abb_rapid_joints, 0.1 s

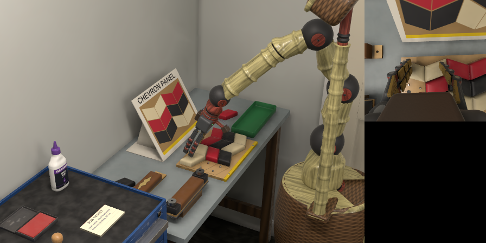R joints -25 -8 27 115 -24 27 41, 515 172 66, 40 -2 -92, 6 -100 4, 81. Torso joints 26. Camera -486 1854 1268, 47 -74 -49, -85 -53 0
MoveAbsJ [-25.2,-7.6,26.5,114.6,-24.1,27.1,41.2], vmax, fine, tool0;
g_MoveTo 81.1;
Set_torso [25.5];

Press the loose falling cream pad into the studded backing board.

MoveAbsJ [-24.0,-6.8,27.8,114.9,-25.1,24.9,41.5], vmax, fine, tool0;
